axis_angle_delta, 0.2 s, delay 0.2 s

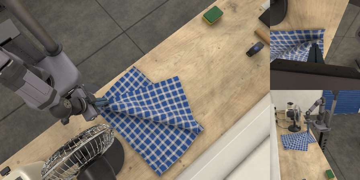R 308 184 45, 5 47 -88, -100 9 -1, 2. Camera 536 183 926, -20 16 -97, 63 78 0

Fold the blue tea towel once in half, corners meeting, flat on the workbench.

position: 0.0 0.0 0.0; gripper: 3.9
